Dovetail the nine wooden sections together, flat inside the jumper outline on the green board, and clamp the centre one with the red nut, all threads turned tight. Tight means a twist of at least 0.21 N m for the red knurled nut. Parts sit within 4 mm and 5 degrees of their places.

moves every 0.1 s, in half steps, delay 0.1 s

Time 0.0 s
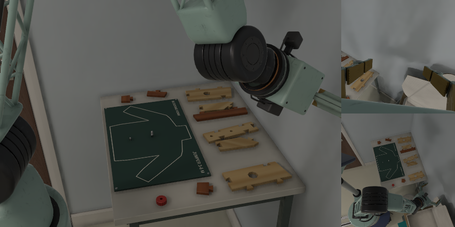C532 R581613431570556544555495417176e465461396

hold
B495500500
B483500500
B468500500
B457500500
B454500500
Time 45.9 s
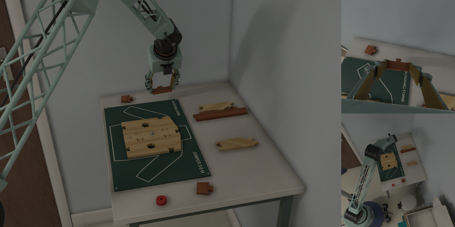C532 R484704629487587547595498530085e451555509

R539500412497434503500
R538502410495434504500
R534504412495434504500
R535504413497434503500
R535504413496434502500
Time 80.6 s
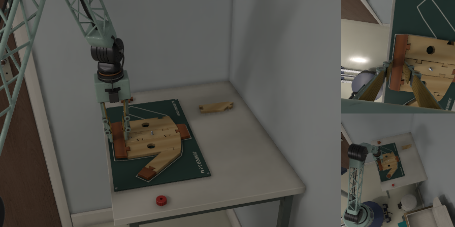C532 R444716559500600500598500520040e423532499

hold
R500498500
R500488500
R500474500500498500523
R506458504499496498500
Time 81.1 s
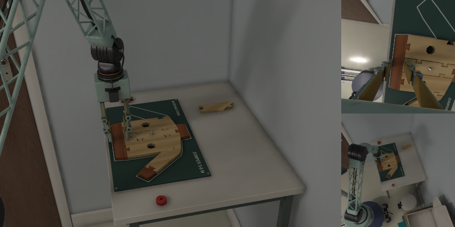C532 R444714559500600500598500520047e423530497

R518450512500492496500
R544452527499480492500
R573460543499466487500
R594478558497456484500
R603488563497452482500
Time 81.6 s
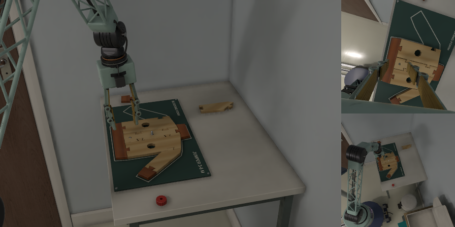C532 R455702566506600501592494539070e424528495

R609498569497450477500
R611500566496450476500
R611502566495448474500
R611504568495450472500
R611502568492450471500
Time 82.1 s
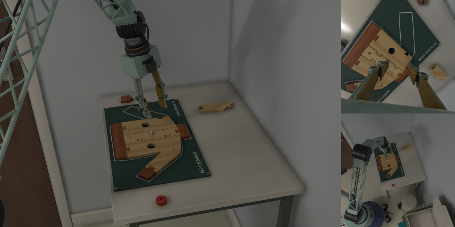C532 R481701582520598502566485574070e431537502

R611502568490452472500
R611504566489452470500
R611504568489452468500
R611504568489454468500
R608508565487456469500
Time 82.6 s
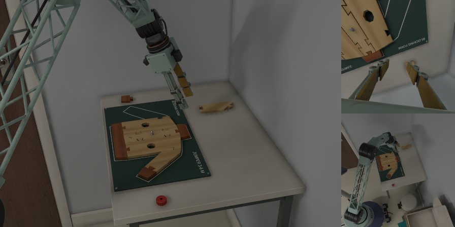C532 R511701601539592504522486596070e439551512

R598514558487460469500
R585520553489466470500
R565528540492474475500
R545534529495482483500
R526530515499490487500
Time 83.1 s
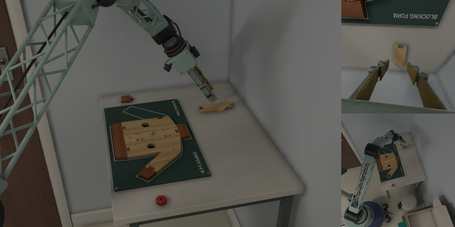C532 R534705615555583508488499599070e447568521

R510524504
hold
R500504500
hold
hold
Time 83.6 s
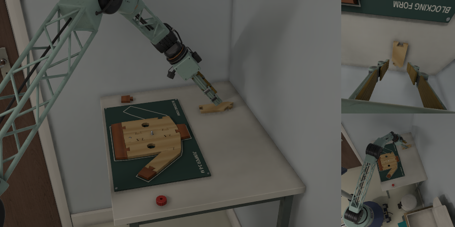C532 R538710617559580510483500599070e448572523

hold
R500506500
R500512500
R501522497
R501528497
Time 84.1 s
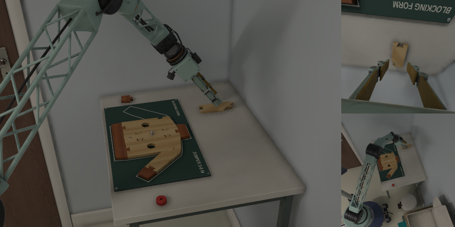C532 R538712617559580510483500599070e448573523

R499530498
R500526500
R500518500
R500510500
R500504500
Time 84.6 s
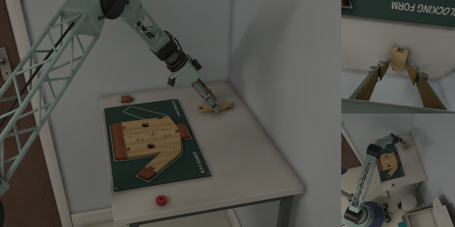C532 R538718617559580510483500599070e449577525

hold
R500500500501500502473
hold
hold
hold
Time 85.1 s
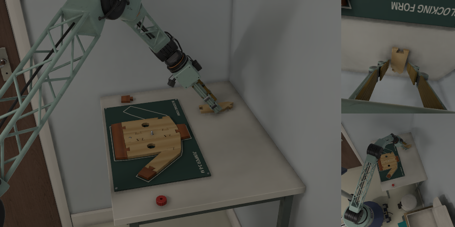C532 R538719617559580510483500599067e449577525

R500500500
hold
R500498500
R500490500
R500478500
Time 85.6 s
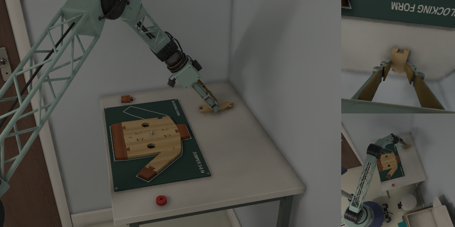C532 R538719617558581510483500599054e449577525

R493462499
R484450498500504500500
R458448494500512500500
R433456489498520501500
R409468486497526499500
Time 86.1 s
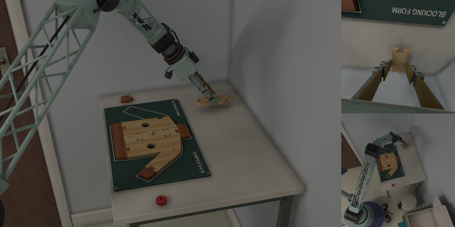C532 R532707616559580508488498599054e442568522

R396482485496532500500
R387490485496534500500
R386498483496534500500
R386502481496534502500
R386504483496534502500
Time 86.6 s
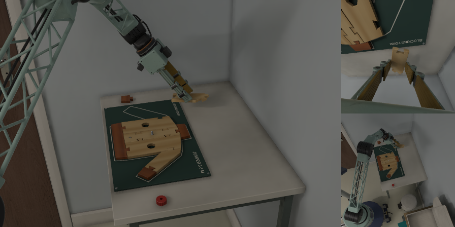C532 R506703612560580494513498599054e428565526

R388506482496534502500
R393512484496532502500
R404516484496528502500
R418522487497524503500
R441528490497520503500
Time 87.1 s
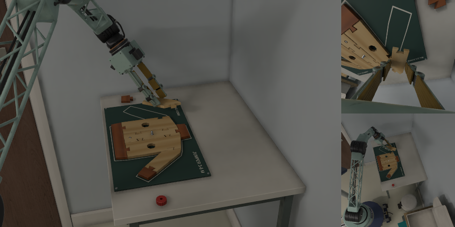C532 R475705607555580476541498591054e411570533

R461534495497514503500
R481532495
R493520499
R498510501
hold
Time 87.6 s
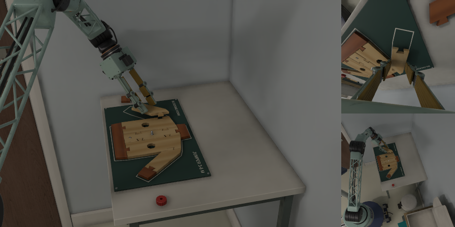C532 R468712606552580471549500587054e409575536

hold
hold
hold
R500502500500502500500
R500506500
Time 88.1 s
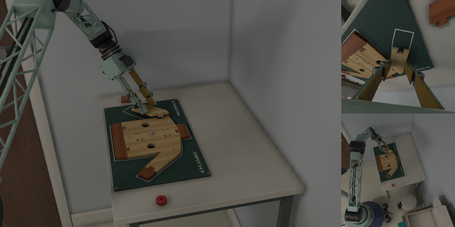C532 R468712606552580471549500587054e409575536

R500510500
R500510500
R500508500
R500508500
R500508500
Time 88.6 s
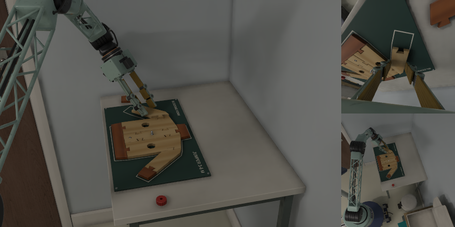C532 R468715606552580470549500587054e409577537

R500508500
R500508500
R500506500
hold
R500500500
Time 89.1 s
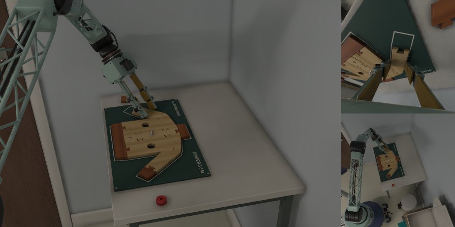C532 R468717606552580471549500587054e410578538

hold
hold
R500500500500500500510
R500500500500500500509
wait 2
R500494500
R500484500
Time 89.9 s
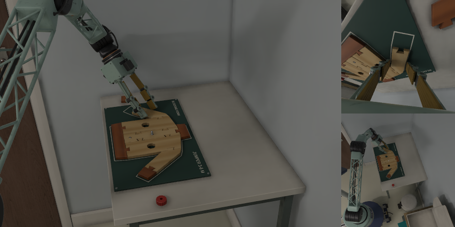C532 R468717606552580471549500587063e410578537

R498468501500496500503
R495452504501492502500
R491448510500482504500
R487458516499468507500
R481470521499454509500
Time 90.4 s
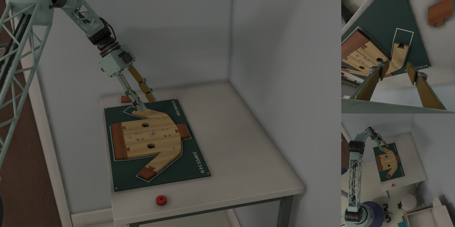C532 R467707607552581475543501590066e408570534

R477476527500442511500
R474484531500436511500
R474490531502436510500
R475492532502434510500
R475494532502434510500
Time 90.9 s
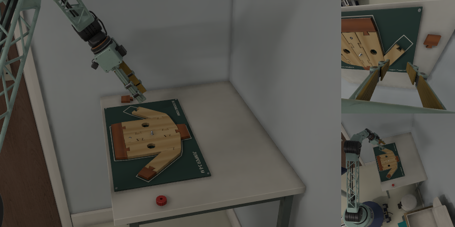C532 R461702614552585502491504600066e405554524

R475498534503434507500
R477500534507434506500
R475500534509432505500
R475500534509432505500
R476504536510434504500
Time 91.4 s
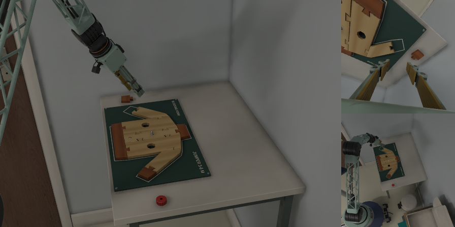C532 R454701624538586532434501575066e408544515

R477504538513434501500
R479506533513440501500
R482508525513450501500
R489508524513458501500
R488512527517458499500
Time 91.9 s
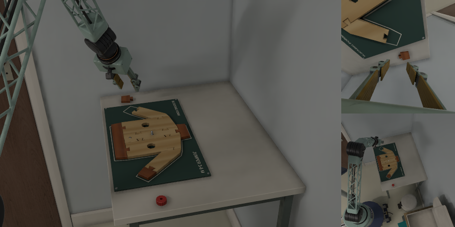C532 R447703633513582556403498525066e418544512

R488516529518458497500
R493524525518464497500
R494530518514472498500
R500528511509484501500
R500522504
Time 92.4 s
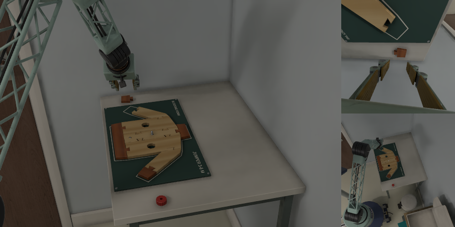C532 R444707639497574567400501495066e425550516

R500512500
hold
hold
hold
R500506500500498500500
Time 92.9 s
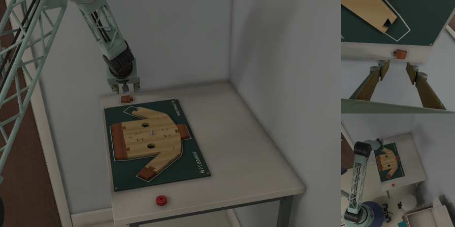C532 R444710639495573568400500492066e427552517

R498510501
R499520503500498500500
R498526501500496500500
R500526500
R500520500
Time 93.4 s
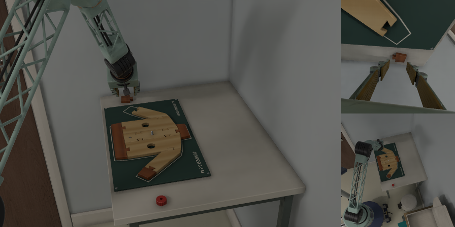C532 R444715640493573568401500489066e428555519

R500516500
R500512500
R500504500
hold
hold
R500500500500500500472
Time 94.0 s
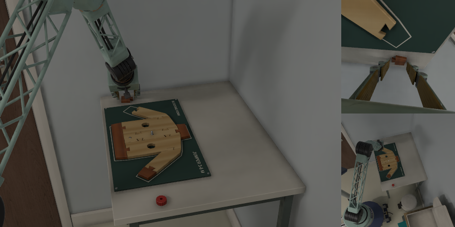C532 R444718640493573568401500490066e429558521

hold
hold
hold
hold
hold
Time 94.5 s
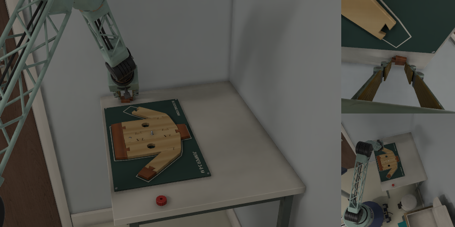C532 R444718640493573568401500490051e429558521

R500494500
R500484500
R501468497500502500500
R501452493500506500500
R503446486500510500500
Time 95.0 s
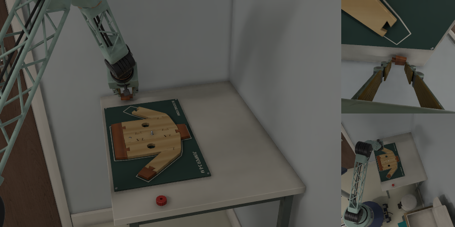C532 R444712639494573568400500492051e428553518

R506454478498514501500
R509470475498520501500
R509484470500522500500
R506488469499524498500
R508492468499524498500
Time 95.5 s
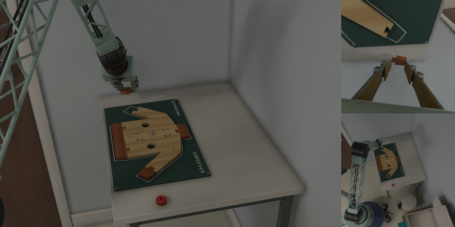C532 R446704633504573569400499507051e424545512

R509496470497522499500
R511498474497522499500
R506500474497522499500
R507502471499524498500
R511506465499526498500
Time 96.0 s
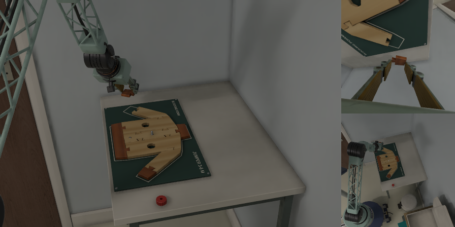C532 R448703624519573566404499529051e417540510

R514510461499528498500
R512516462497530499500
R510526467497528497500
R510534472498522496500
R506532484
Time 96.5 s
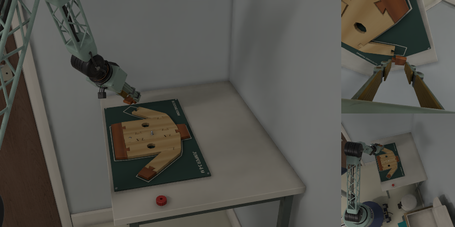C532 R451707615533573560413499549051e413540511

R500524496499504498500
hold
R501502502
hold
hold
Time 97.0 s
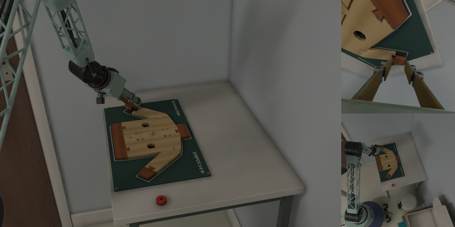C532 R452712614536573558415500552051e411543514

hold
R499504498500502500500
R499508498500504500500
R500510500
R500510500
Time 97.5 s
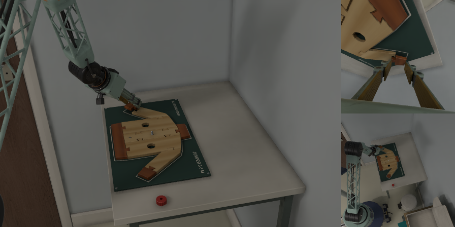C532 R452713614536573558416500554051e411544515

R500510500
R500508500
R500506500
hold
hold
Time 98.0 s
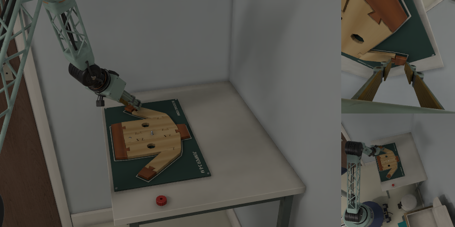C532 R452715614537573558416500554051e411546516

hold
R500500500500500500510
R500500500500500500507
hold
hold
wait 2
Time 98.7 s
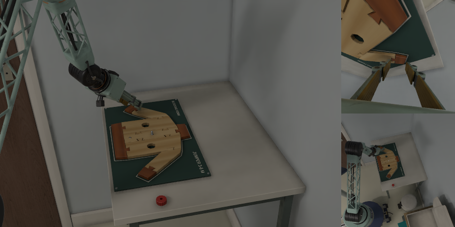C532 R452715614536573558416500554058e411546516

R500492500
R500480500
R499464498500500500480
R500452500
R500450500
R500464500
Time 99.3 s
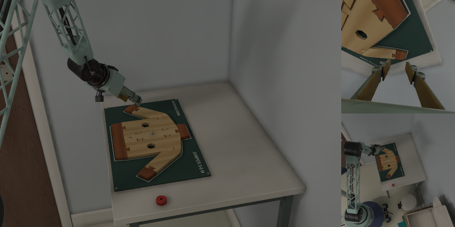C532 R451706614537573558416500554049e410539510

R501482502
R503494501
hold
R500500500
hold
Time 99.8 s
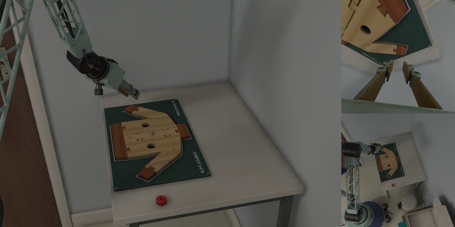C532 R452702614536573558416500554038e410537509

B496500500
B484500500
B469500500
B459500501
B458500501
B467500500
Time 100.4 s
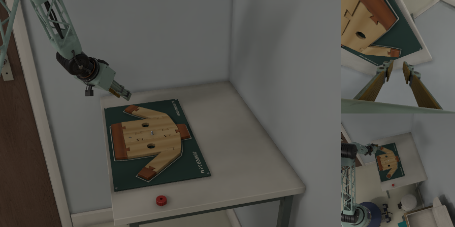C532 R440702612536573558415500553038e399537506

B482500499
hold
hold
hold
hold
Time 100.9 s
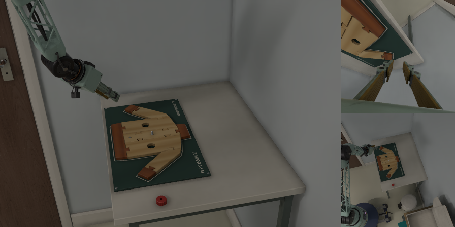C532 R432702610537573558416500554038e389537505

hold
R502500495497496499510
R505500487494490496500
R511498476488480492500
R516498465482470488500
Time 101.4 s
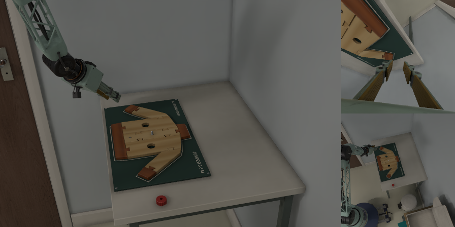C532 R432702608536574557414502551048e391537504

R523496451475460487500
R526498439470454485500
R529498431469448483500
R531498428469446483500
R534498422469446483500
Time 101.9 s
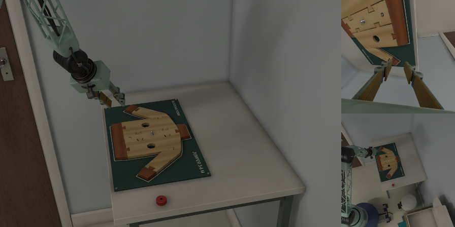C532 R438702595526581552404524512048e399530495

R534500421469444483500
R535500418470444485500
R538502415471448488500
R538504415472452490500
R537504413475454491500
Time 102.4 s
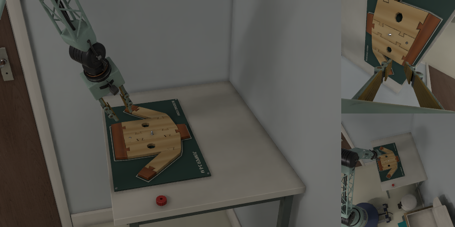C532 R448701572516591538420535451048e410523482

R539504407475452493500
R542502395474450494500
R545500390474454494500
R544500388474458496500
R546500387475464498500
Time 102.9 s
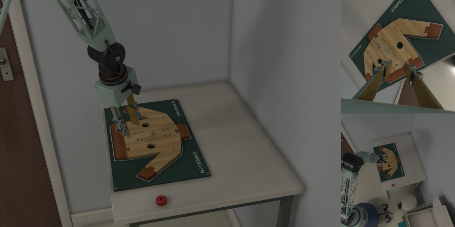C532 R458701548509596525450527418048e417520473

R546500387476470499500
R546500387478476500500
R546500387479482502500
R544502388482490503500
R545502385484496503500
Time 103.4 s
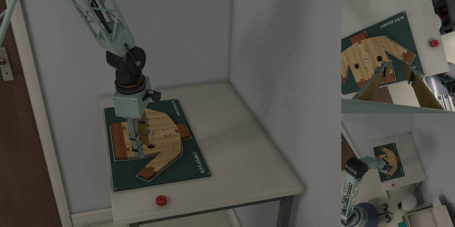C532 R470701518504599511476512404048e427516461

R544504388486502504500
R542510393488508503500
R539518403490512502500
R531524420492512501500
R522532443494510500500
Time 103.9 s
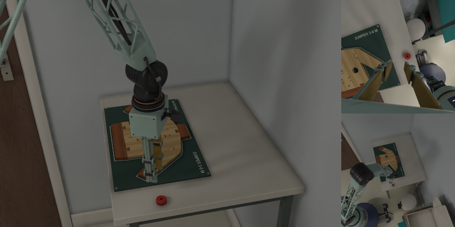C532 R483703486500600503472503404048e439516447

R515538463496508500500
R507532482
R502522495
R498508501497500497500
hold
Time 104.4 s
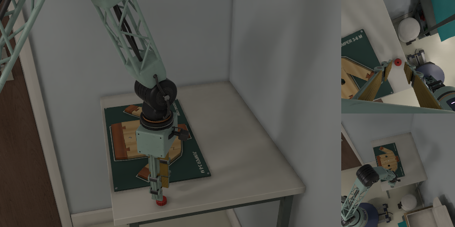C532 R485711479499600501468501405048e445520448

R500500500
hold
hold
hold
R500504500
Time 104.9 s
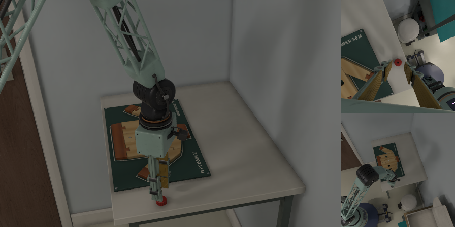C532 R485711480500600500468500405048e445520449

R500512500
R502522499
R502530499
R500530500
R500526500
